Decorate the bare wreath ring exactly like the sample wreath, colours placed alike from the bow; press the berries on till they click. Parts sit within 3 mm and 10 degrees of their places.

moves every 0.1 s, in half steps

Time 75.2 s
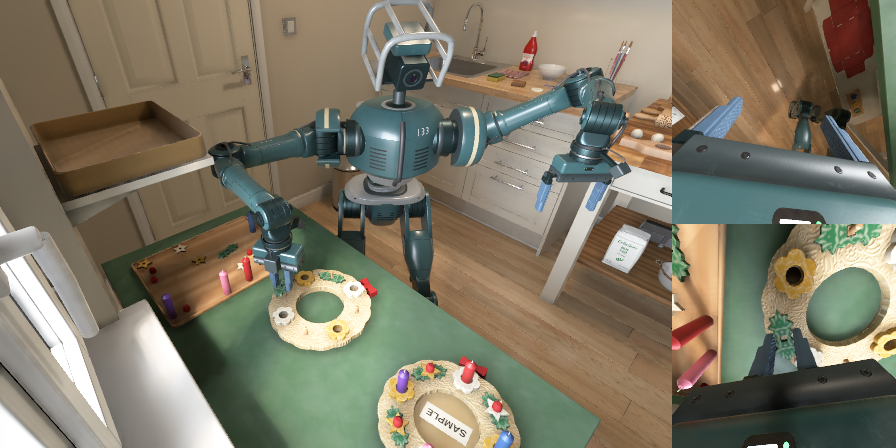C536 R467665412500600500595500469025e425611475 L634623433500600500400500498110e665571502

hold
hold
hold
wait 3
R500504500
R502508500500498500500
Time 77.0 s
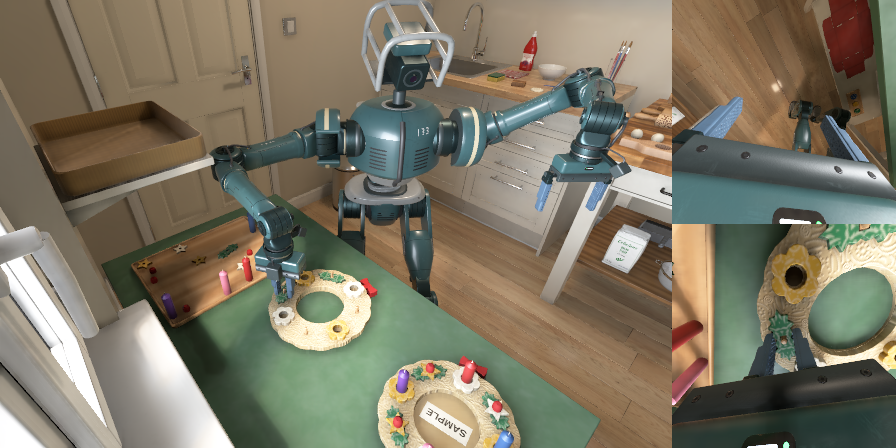C536 R467672412500600500595500470025e426613475 L634623433500600500400500498110e665571502

R500510500
R500508500
hold
hold
R500500500
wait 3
R500500500500500500510
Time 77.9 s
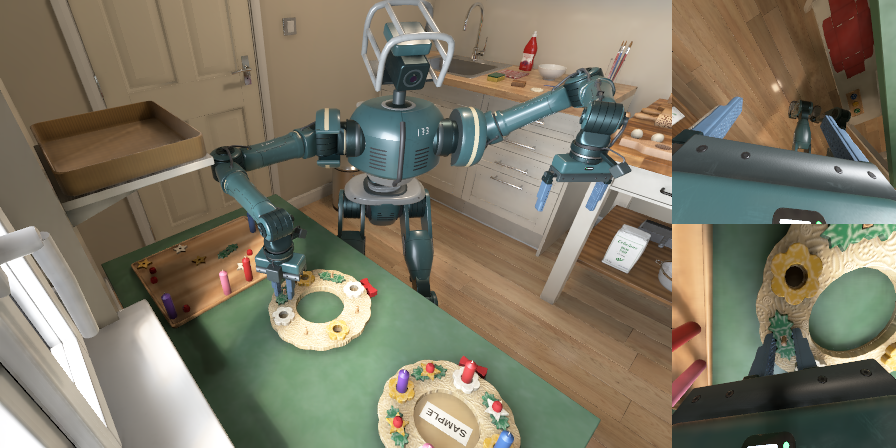C536 R467672412500600500595500470025e426614475 L634623433500600500400500498110e665571502

hold
hold
hold
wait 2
R499490504
R498480512500500500503
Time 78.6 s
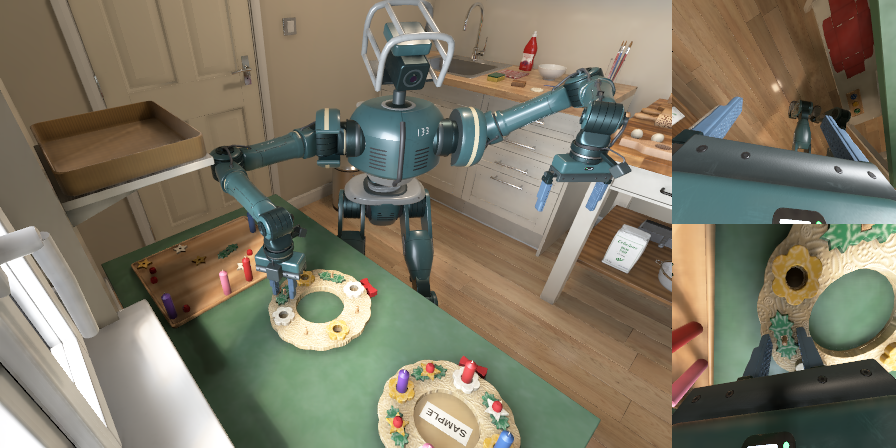C536 R467671413500600500595500470035e425613475 L634623433500600500400500498110e665571502

R490478537500502500500
R482482564500504500500
R461490581500510500500
R440494583502512500500
R426496579502514500500
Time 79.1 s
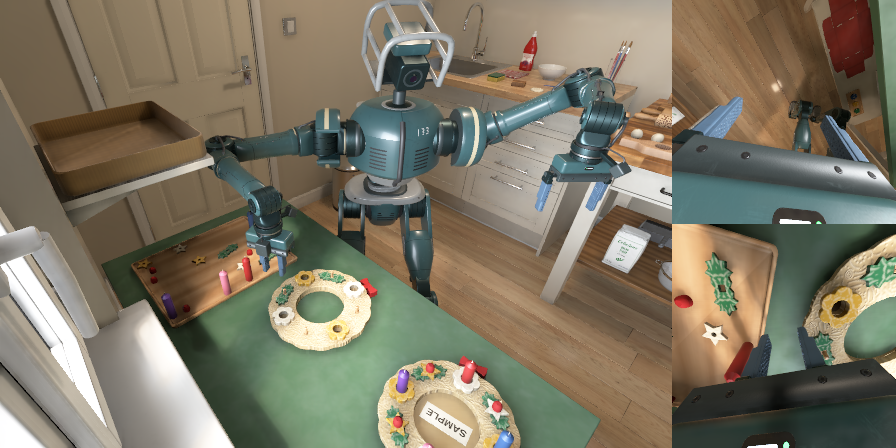C536 R457668431500600500593500463038e417613491 L634623433500600500400500498110e665571502

R419496574500514500500
R414496569500514500500
R410496567502514500500
R411496565502514500500
R413498563502514500500
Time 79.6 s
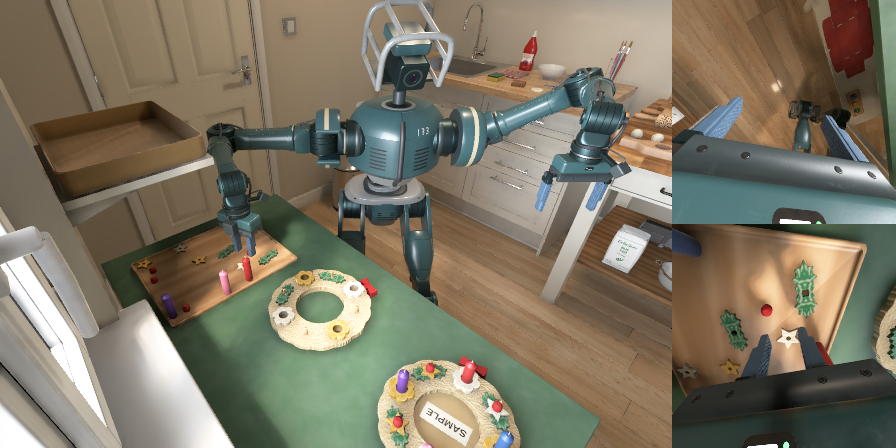C536 R434667449500600500587500451038e411614519 L634623433500600500400500498110e665571502

R418502558500510500500
R429508549500508502500e506508564
R452512535e505510541 Le500504500
R475514518
R489508506
